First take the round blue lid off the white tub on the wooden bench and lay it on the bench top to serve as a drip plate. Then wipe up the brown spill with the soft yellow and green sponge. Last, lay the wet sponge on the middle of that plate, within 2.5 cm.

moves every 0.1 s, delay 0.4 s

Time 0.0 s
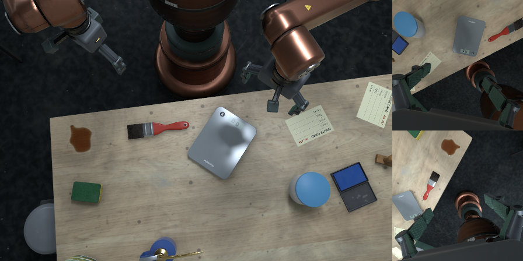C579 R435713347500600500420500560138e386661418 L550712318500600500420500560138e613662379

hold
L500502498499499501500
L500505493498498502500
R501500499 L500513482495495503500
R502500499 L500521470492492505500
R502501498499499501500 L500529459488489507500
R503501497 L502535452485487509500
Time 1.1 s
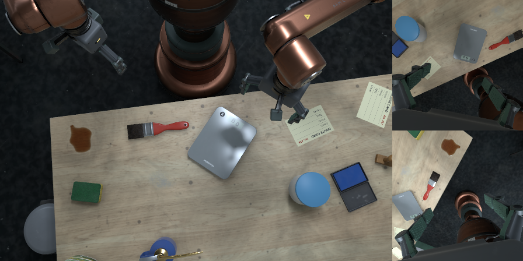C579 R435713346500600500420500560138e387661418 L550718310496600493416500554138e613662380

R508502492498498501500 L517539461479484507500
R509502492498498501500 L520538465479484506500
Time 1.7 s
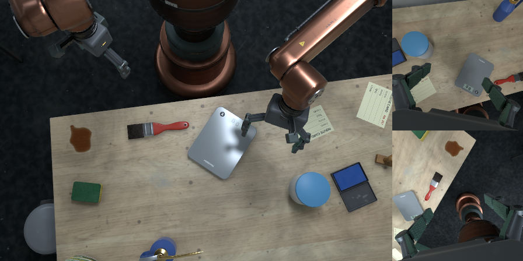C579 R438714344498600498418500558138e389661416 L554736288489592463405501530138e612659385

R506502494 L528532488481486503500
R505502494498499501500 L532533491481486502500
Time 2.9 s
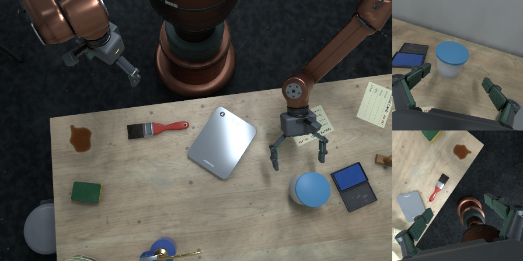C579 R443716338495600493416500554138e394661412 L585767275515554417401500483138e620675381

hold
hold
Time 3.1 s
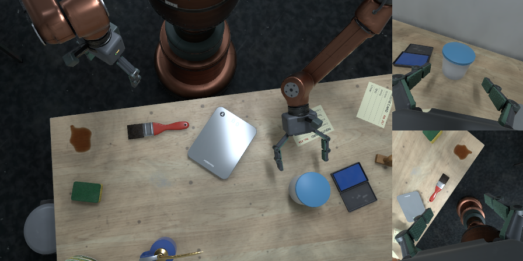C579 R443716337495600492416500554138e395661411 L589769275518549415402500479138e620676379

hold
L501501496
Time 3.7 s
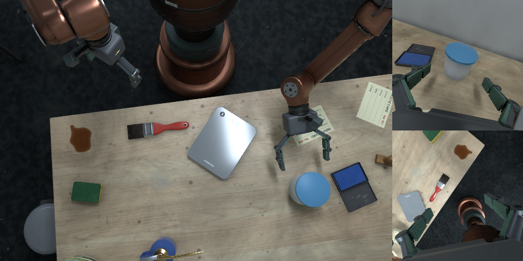C579 R443716337495600492416500554138e395661411 L590770276519548414402500478138e620676378

L507521463
L507520464
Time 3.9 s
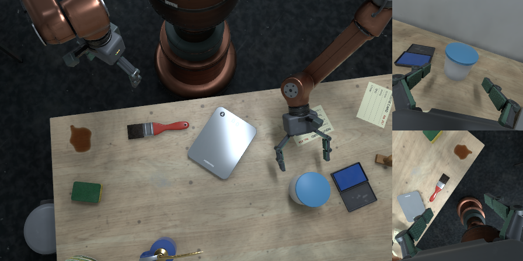C579 R443716337495600492416500554138e395661411 L590770275519548414402500478138e620677378

L506518467
L505514474
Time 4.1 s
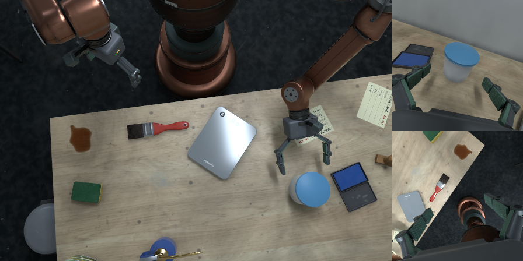C579 R443716337495600492416500554138e395661411 L591773270519548414402500478138e618679372

L504510482
L502506490
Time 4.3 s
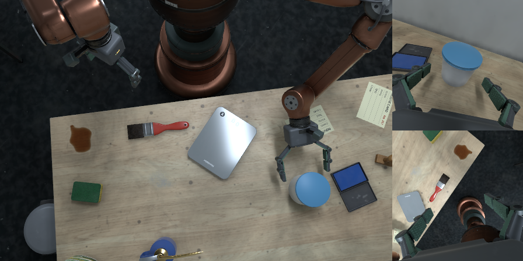C579 R443716337495600492416500554138e395661411 L592776265519548414402500478138e617680369

hold
hold
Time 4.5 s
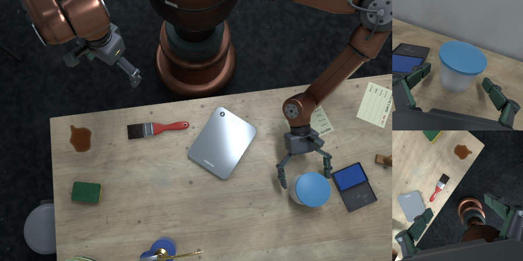C579 R443716337495600492416500554138e395661411 L593779260519548414402500478138e615682364

L500499500500500500460
L500499500500500500460
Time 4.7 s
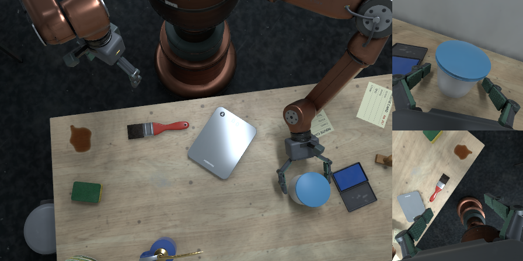C579 R443716337495600492416500554138e395661411 L594781256519548414402500478138e614683361

L500499500500500500460
L500499500500500500460
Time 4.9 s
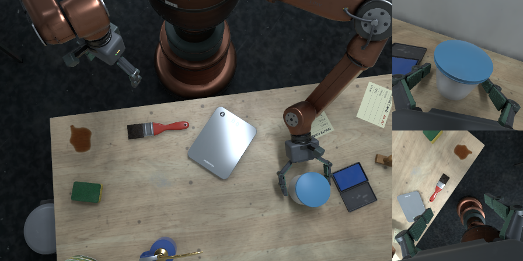C579 R443716337495600492416500554138e395661411 L594782255519548414402500478138e614684360

L500499501500500500465
hold
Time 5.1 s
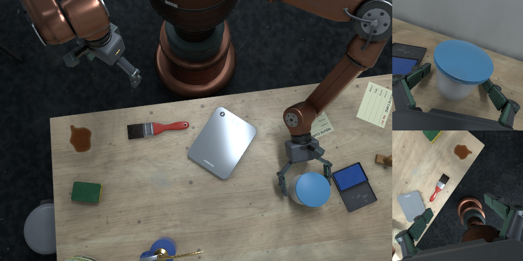C579 R443716337495600492416500554138e395661411 L594782255519548414402500478137e614684360

hold
hold
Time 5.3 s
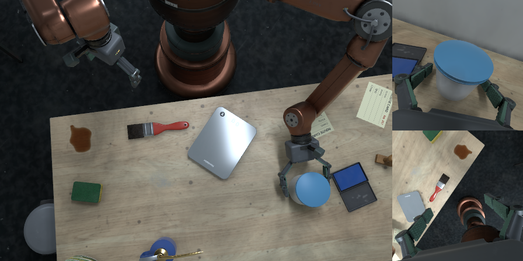C579 R443716337495600492416500554138e395661411 L594782255519548414402500478127e614684360

hold
L500500500
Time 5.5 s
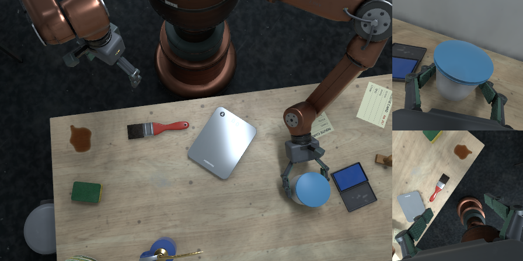C579 R443716337495600492416500554138e395661411 L594782255519548414402500478109e614684360

hold
hold
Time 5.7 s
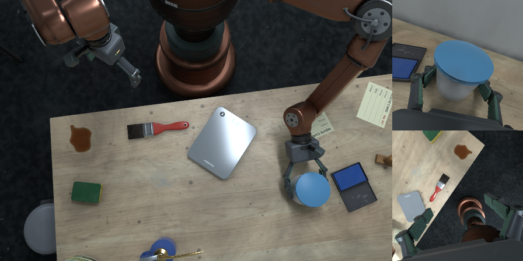C579 R443716337495600492416500554138e395661411 L594781255519548414402500478102e614684360

R501501499499499501500 L498494501
R504502496 L495487501
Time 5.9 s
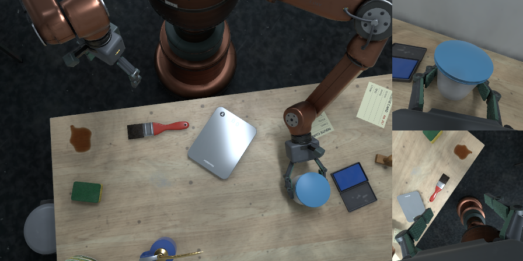C579 R443716337495600492416500554138e395661411 L594781255519548414402500478098e614684360

R509503491498498502500 L487473503
R513505486497497502500 L477462506500501500500
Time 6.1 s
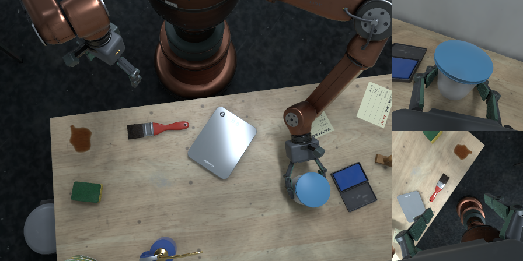C579 R443716337495600492416500554138e395661411 L594781255519548414402500478097e614684360

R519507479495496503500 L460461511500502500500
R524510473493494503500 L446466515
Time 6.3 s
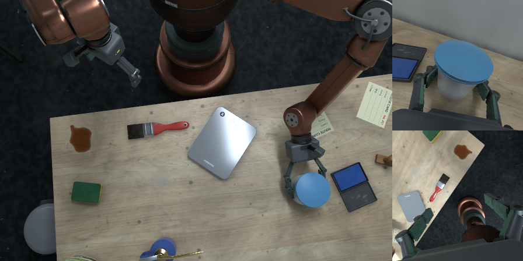C579 R444716337495600492416500553138e395661411 L594781255519548414402500478097e614683361

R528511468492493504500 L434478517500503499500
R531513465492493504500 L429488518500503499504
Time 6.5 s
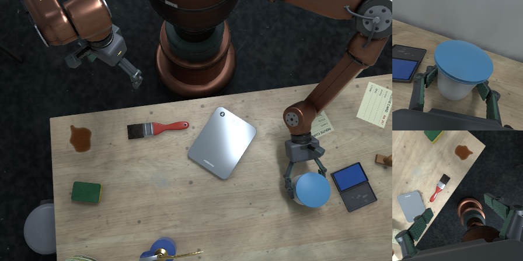C579 R444717336495600492415500553138e396661411 L593778255519548414402500478097e614683362

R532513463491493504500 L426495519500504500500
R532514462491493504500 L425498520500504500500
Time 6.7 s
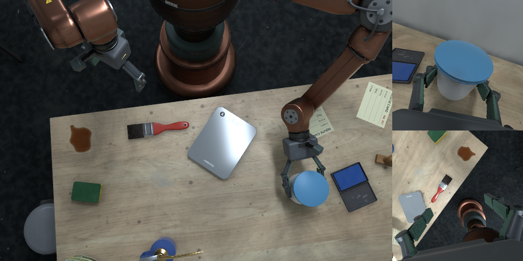C579 R447718333493599490414500551138e398661409 L588772257519548414402500479098e616681365

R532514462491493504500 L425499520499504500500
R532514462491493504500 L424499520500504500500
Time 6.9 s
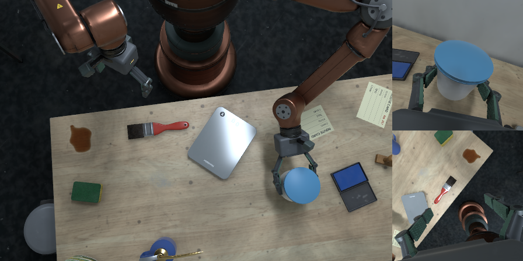C579 R451719329492599486412500548138e402662406 L579768259518548414402500480100e615681365

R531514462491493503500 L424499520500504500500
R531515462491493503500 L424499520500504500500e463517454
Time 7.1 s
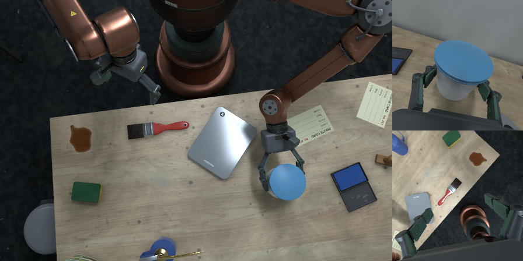C579 R456721323490598482411500545138e408663403 L567767262516548414402500481100e614682361

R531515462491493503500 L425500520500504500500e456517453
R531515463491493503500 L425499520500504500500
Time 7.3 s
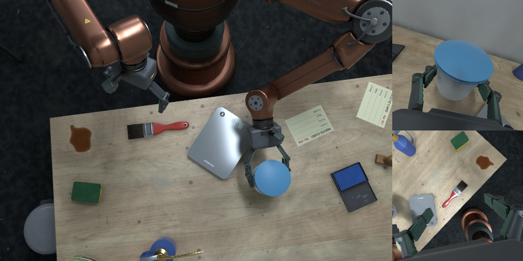C579 R461723317489597477409500542138e414665400 L556767265514548413401500484101e611684355

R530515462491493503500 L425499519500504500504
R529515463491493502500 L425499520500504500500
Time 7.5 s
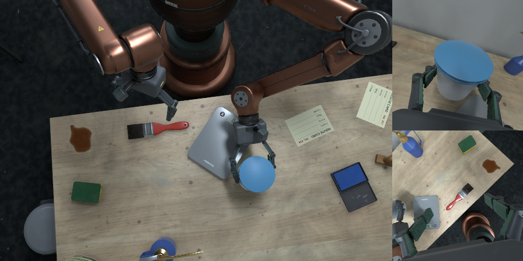C579 R466726311488595473408499538138e420667397 L544767267513548413401500486100e606687349

R527514466492494502500 L425499520500504500500e438516460
R524513469492495501500 L426499520500504500500e436515464
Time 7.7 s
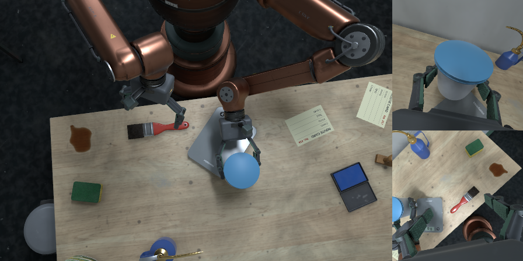C579 R472729304488594467406500534138e428671394 L530767271510548413401500488098e597691338

R520511474493496501500 L433499518500504500500e440512471
R516509479495497501500 L443499515e447510477
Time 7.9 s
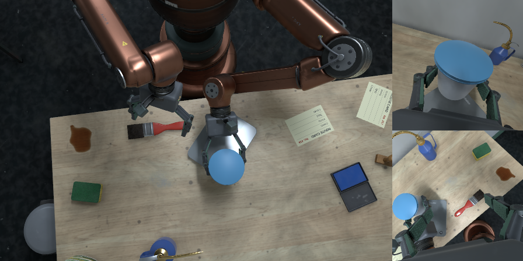C579 R477731298487592463405499531138e435674392 L518767274509548413400500490097e588694331

R511506485496498501500 L457500512500503500500
R508503490497498501500 L470499509
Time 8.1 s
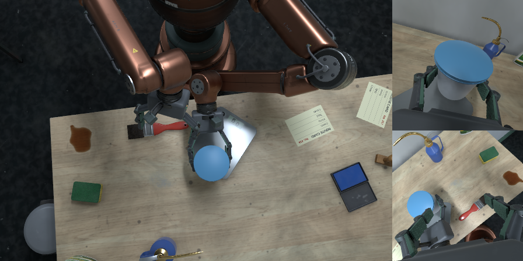C579 R480733294488591460404499528138e437676391 L509767276507548413400500492097e584695328

R504501494 L483499505
L492499503
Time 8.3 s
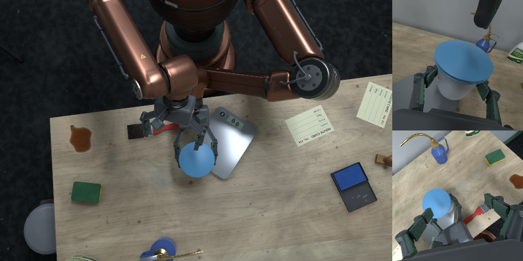C579 R484735289488589456403500526138e443679390 L498767279506548412400500494097e574697322

R501500500
L499500501
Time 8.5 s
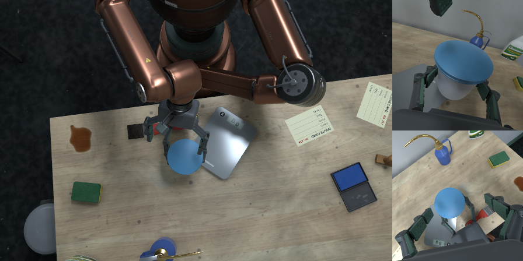C579 R486736286488588454403500525138e446681390 L491767281505548412400500495097e566699319

hold
hold
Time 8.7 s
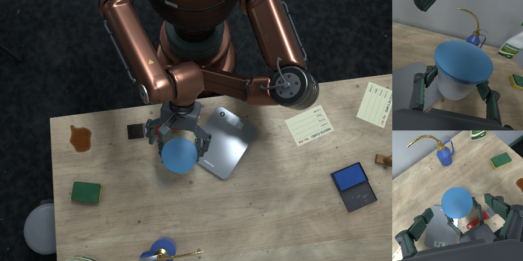C579 R487737285488588453403500524138e448682390 L487766282504548412400500496097e563699318

hold
hold
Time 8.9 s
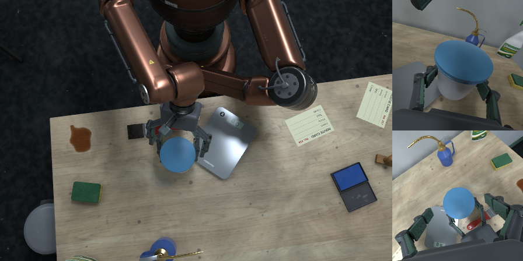C579 R487737285488587453403500524138e448682390 L486766282503548412400500496097e562699318

hold
R500499501
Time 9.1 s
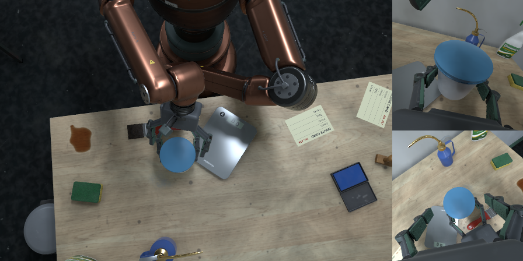C579 R487737285488587453403500524138e448682390 L486767282503548412400500496097e562700318

hold
hold
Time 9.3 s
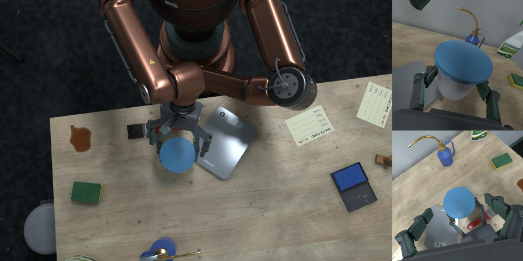C579 R487737285488587453403500524138e448682390 L486767282503548412400500496097e562700318

R499503500
R499507499
